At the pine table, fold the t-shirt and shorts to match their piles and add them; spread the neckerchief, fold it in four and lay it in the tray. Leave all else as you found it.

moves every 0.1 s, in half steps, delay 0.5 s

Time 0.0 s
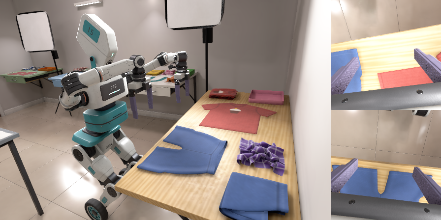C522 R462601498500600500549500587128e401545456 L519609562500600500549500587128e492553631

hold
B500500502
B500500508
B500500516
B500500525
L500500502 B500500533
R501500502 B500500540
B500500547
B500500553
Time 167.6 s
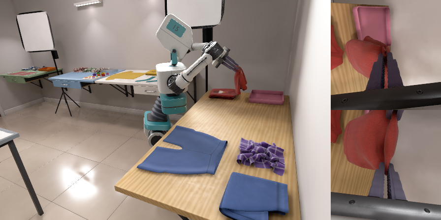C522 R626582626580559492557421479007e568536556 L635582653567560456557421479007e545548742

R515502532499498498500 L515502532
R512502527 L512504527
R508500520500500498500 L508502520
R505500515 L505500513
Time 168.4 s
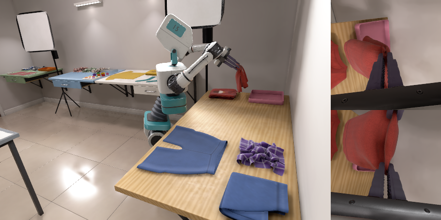C522 R632582640581558491555419479007e571537571 L642583667568558456555419479007e542554748

hold
hold
hold
hold
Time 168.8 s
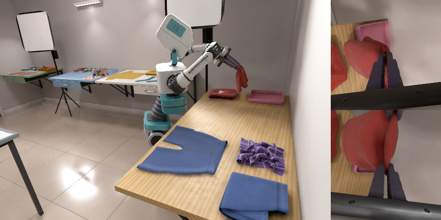C522 R632583640581558492555419479007e571537572 L643583668568558456555419479007e542555748

hold
hold
R496504501 L495504503
R489510504 L488512506
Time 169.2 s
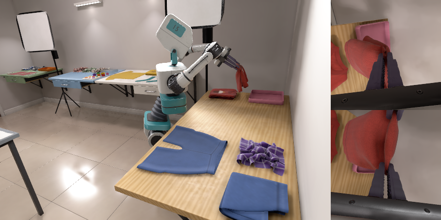C522 R632583641581558492555419479007e571537572 L643583668568558456555419479007e542554748

R482518506500500502500 L482518506500500502500
R480522508501500504500 L480520508501500502500
R477522509 L478522507501500502500
R477522509501500502500e498498508 L477522509501500504500
R477524509501500504500e498498508 L477522509501500504500
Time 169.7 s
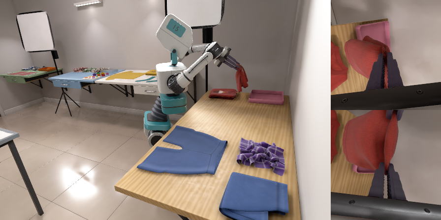C522 R632583641581558492555419479007e571537572 L642583668568558456555419479007e541555749

R478524507501500504500 L478524507501500504500
R478524507501500504500 L478524507501500504500
R478522507501500504500 L477524509501500504500
R477522509501500504500 L477524509503500505500
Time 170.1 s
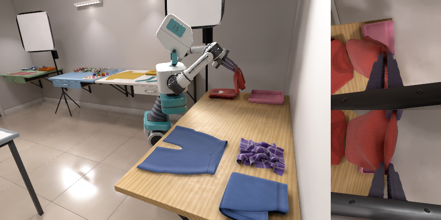C522 R627588643580559492557421479007e571538574 L637588670567560456557420479007e538557752

R477524509501500504500 L479524510503500505500
R478524507503500505500 L478522507501500506500
R478524507503500507500 L478524507501500506500
R478524507501500506500 L478524507503500507500
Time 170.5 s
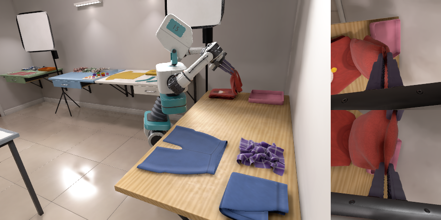C522 R622593644578562493559423478007e571539575 L632593671565562457559422478007e535559754

R477524509501500506500 L479524510503500507500
R477524509503500507500 L477524509503500505500e486502507
R477524509 L477526509503500505500
R478524507501498504500 L478524507501500506500
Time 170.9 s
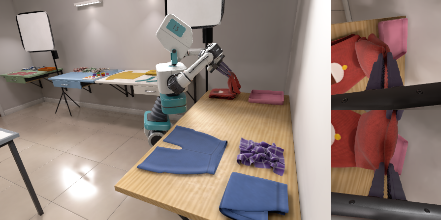C522 R618598646576564494562425477007e572539577 L628598673563565458562425477007e533560756

R480524508503498507500 L480524508501498506500
R480524508503500507500 L480524508503500507500
R477524509501500506500 L478524507503500507500
R477524509501500504500 L477524509
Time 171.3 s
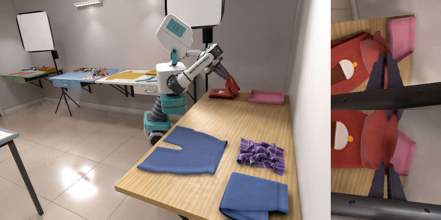C522 R612604648573568495565429475007e573541579 L622604675560569459565428475007e530562758

R478524507503500505500 L477524509501500504500
R478524507503500507500 L478524507503500507500
R478524507503500507500 L478524507503500507500
R478524507501500504500 L479526510503500507500
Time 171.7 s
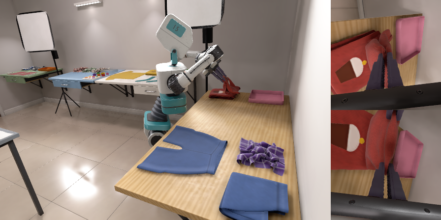C522 R607609650570571496568432475007e574543581 L618609677557572460568432474007e528564759

R477526509501500504500 L479526510503500507500
R480526508503500507500 L480524508
R480524508503500507500 L478524507501500504500
R480524508501500504500 L478526507503500507500
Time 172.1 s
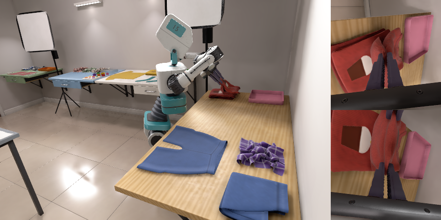C522 R603614652567574497571435474007e575545583 L613614679554574461571434474007e526566761

R480526508501500504500 L480526508
R480526508501500504500 L480526508501500504500
R480524508501500504500 L482524508501500504500e489504504
R482522506501500504500 L484524507501500504500
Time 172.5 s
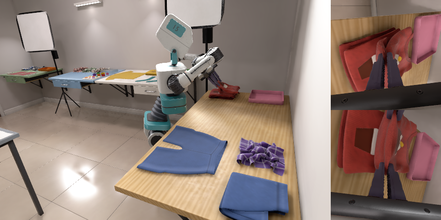C522 R598620653564577499574438472007e576548586 L608620681551577462573438473007e523569763

R485520505 L487520505501500502500
R489516504501498502500 L489516504501500502500
R493512503 L491510502
hold
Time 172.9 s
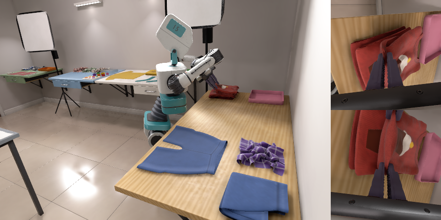C522 R594625655562579499575440472007e576549588 L604625682549579463575440472007e521571764

L500502502
R500500500
hold
L500500500
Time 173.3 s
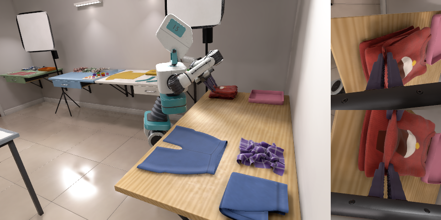C522 R590630656560580500577442472007e577551591 L600630683547580464576442471007e519572764

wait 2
R498500501 L498500501
R496502501499500498500 L496502501499500498500
R495502503497500495500 L495502503499500496500
R495502503499500496500 L495502503499498496500
R496502501499500496500 L494502501499498496500
